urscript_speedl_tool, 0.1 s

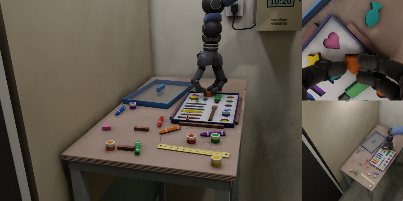R 220 410 1271, -6 100 -3, 92 6 39, 15, tips 0 -20 159, 15 17 160, -15 17 160. Base. Camera 437, -2 32 95, 100 5 0

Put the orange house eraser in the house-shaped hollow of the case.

speedl(in_tool([0.001, -0.003, 0.014, 0.03, 0.04, 0.02]), a=5)
rq_move(255)
set_thumb([0.000, 0.000, 0.000])
set_index([0.000, 0.000, 0.000])
set_middle([0.000, 0.000, 0.000])
set_base([0.000, 0.000, 0.00])
